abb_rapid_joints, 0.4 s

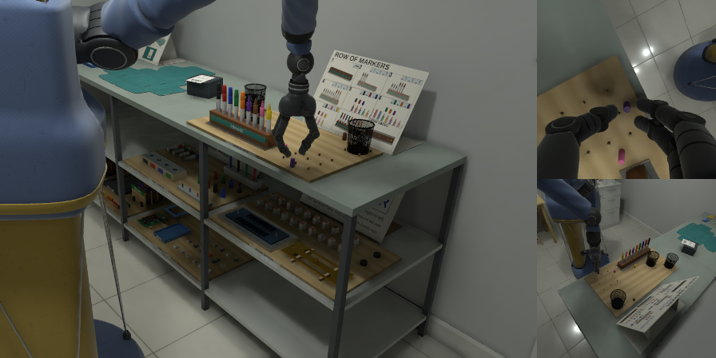R joints 40 134 -76 131 -50 8 -2, 171 -737 875, -1 0 -100, -11 99 0, 26, tips 0 -25 177, 15 24 178, -15 23 178. Torso joints 610. Base. Camera -1261 -479 1462, 90 -11 -43, -11 -99 4
MoveAbsJ [40.1,134.0,-76.1,131.0,-50.5,8.3,-1.6], vmax, fine, tool0;
g_MoveTo 25.6;
Set_thumb [0.0,-24.6,176.7];
Set_index [15.2,23.8,177.7];
Set_middle [-15.2,23.2,178.0];
Set_torso [610.2];
Set_base [0.0,0.0,0.0];

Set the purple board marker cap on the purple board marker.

MoveAbsJ [40.2,131.9,-79.0,130.6,-48.7,5.4,-1.7], vmax, fine, tool0;
Set_thumb [0.0,-24.8,176.7];
Set_index [15.2,23.8,177.6];
Set_middle [-15.2,23.4,177.8];
